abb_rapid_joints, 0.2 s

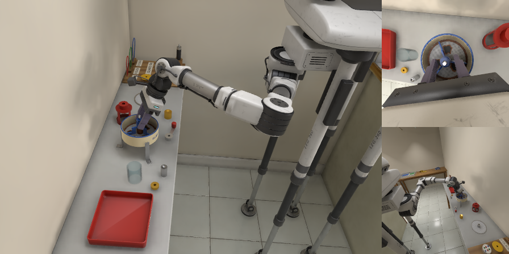R joints -72 101 83 114 98 78 -58, 762 131 127, 41 10 -91, 25 -97 1, 40. Torso joints 576. Camera 684 981 801, -9 -77 -63, -100 6 7
MoveAbsJ [-72.3,100.8,82.8,113.7,98.1,78.1,-58.4], vmax, fine, tool0;
g_MoveTo 40.2;
Set_torso [575.9];

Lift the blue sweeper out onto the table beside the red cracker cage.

MoveAbsJ [-72.3,100.9,82.7,113.6,98.0,78.1,-58.4], vmax, fine, tool0;
g_MoveTo 14.2;
